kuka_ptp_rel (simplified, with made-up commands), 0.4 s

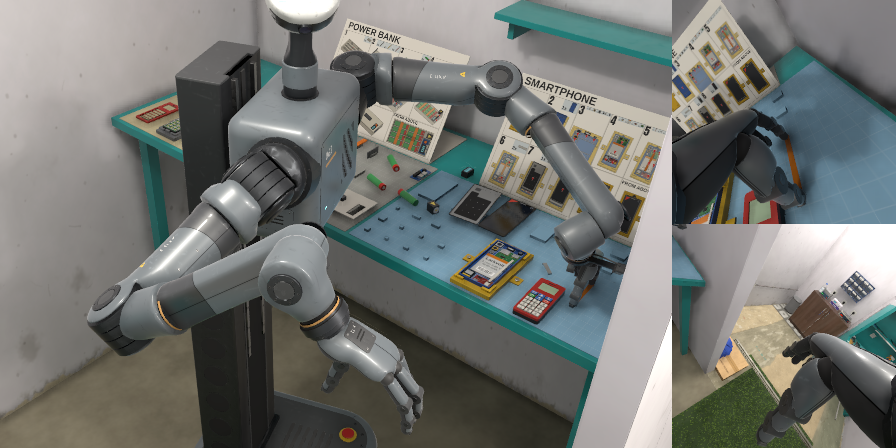R joints -36 55 63 136 83 -88 8, 352 -495 253, 0 0 -100, 100 0 0, 96, tips 17 -13 122, 29 106 123, 6 107 125, -18 107 121. L joints 92 32 -109 62 -100 84 -53, 636 154 17, -1 1 -100, -23 -97 -1, 51, tips 16 0 124, 28 -91 125, 6 -44 64, -14 -42 57. Torso joints 667. Base. Camera 520 -1188 1026, -25 78 -57, 95 32 2

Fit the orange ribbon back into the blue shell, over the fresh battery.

R: PTP_REL {A1 0.00, A2 0.03, A3 -0.05, A4 -0.01, A5 -0.03, A6 0.03, A7 0.02}
L: PTP_REL {A1 1.15, A2 0.94, A3 0.34, A4 1.18, A5 0.40, A6 0.89, A7 -0.22}
L: GRIP(35.7)
